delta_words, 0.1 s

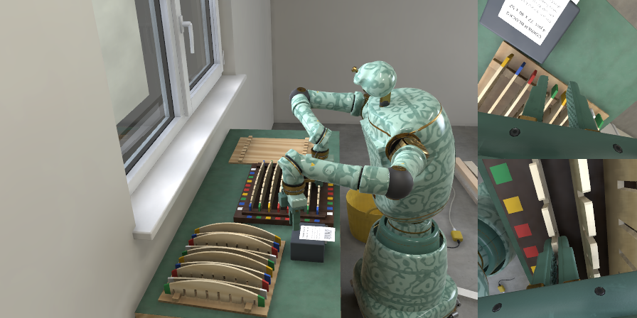R 269 938 1599, 0 100 0, -98 0 19, 5. L 124 836 1182, 1 100 -1, 20 -1 -98, 25. Base. Camera 1001, -3 45 89, 100 6 0

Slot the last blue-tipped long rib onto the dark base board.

R down 1 away 1 tipaway 0 open 20 L right 0 B500500500
